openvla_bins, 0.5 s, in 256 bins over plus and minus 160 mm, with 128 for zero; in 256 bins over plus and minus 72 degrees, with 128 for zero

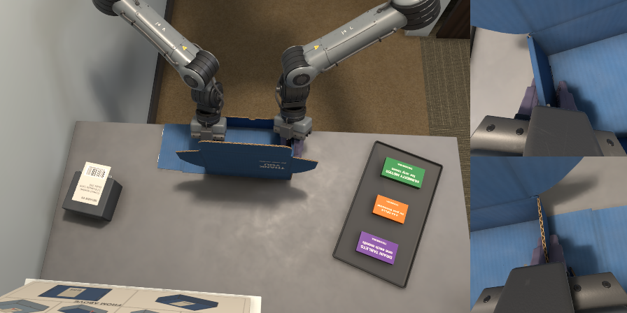R -75 -3 1160, -1 80 60, -99 -7 9, 7. L 164 -6 1132, 5 83 55, -82 -28 50, 29. Base. Camera 1903, -6 -34 -94

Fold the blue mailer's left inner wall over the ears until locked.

128 128 126 128 128 128 49 129 129 130 128 128 128 67 128 128 128
